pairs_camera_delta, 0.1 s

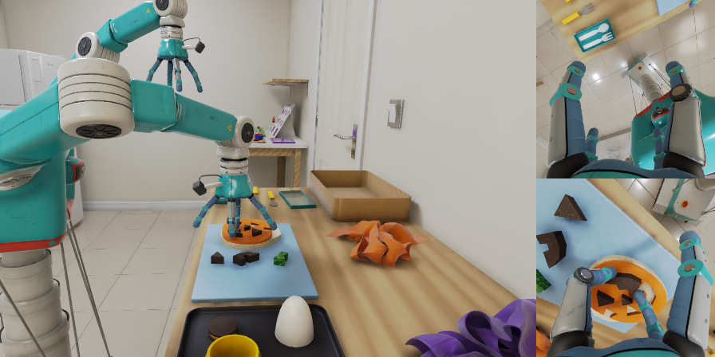R -75 109 773, -2 97 24, 5 -24 97, 38, tips 0 -26 123, 86 0 116, 0 25 123, -87 0 116. L -265 -255 972, -2 97 24, 43 22 -88, 126, tips 0 73 123, 73 0 123, 0 -73 123, -73 0 123. Base. Camera 332, 2 -97 -24

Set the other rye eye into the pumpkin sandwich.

R: position x=+0 y=+0 z=+0 grip=+2 thumb thumb_x=+0 thumb_y=+0 thumb_z=+0 index index_x=+7 index_y=+0 index_z=-4 middle middle_x=+0 middle_y=+1 middle_z=+0 ring ring_x=-6 ring_y=+0 ring_z=-5 | base forward=+0 left=+0 turn_left=+0.0
